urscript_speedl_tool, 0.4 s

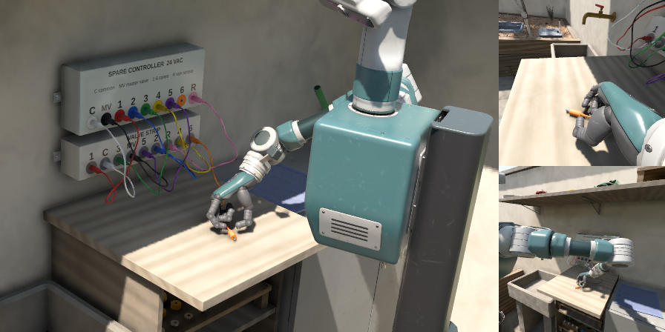R 36 853 1675, 13 88 -46, -96 0 -26, 10, tips 17 29 107, 18 65 108, 6 43 74, -10 40 66, -22 39 59. Base. Camera 864, 3 38 92, 100 -9 0

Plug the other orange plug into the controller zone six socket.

speedl(in_tool([-0.006, -0.001, 0.039, 0.01, -0.02, -0.02]), a=5)
rq_move(235)
set_thumb([0.002, 0.005, -0.001])
set_index([0.000, -0.003, -0.001])
set_middle([0.000, 0.000, 0.000])
set_ring([0.000, 0.000, 0.000])
set_little([0.000, 0.000, 0.000])
set_base([0.000, 0.000, 0.000])
